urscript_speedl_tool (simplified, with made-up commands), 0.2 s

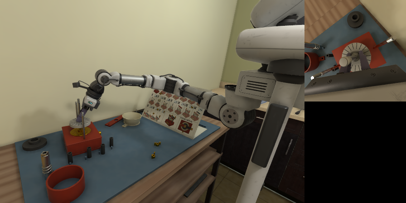R -322 316 665, -47 86 -17, -33 0 94, 24. Base. Camera 1362, 2 30 95, 100 -7 0

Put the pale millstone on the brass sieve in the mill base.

speedl(in_tool([-0.044, -0.002, 0.071, 0.00, 0.00, 0.00]), a=5)
rq_move(255)
set_base([0.000, 0.000, 0.00])
